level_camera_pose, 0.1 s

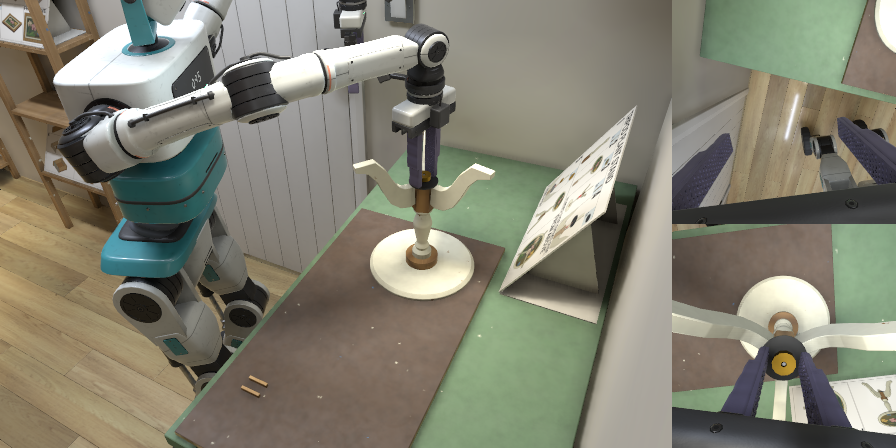R 127 602 897, 1 100 0, 71 -1 71, 37. L 10 554 1280, 0 100 0, -14 0 -99, 128. Base. Camera 1652, -5 62 78, 100 8 0
R532651474501600500571499571037 L502638570500600500486500401128 B500500500

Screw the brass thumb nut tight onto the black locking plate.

R532651474502600501532499595037 L503638570
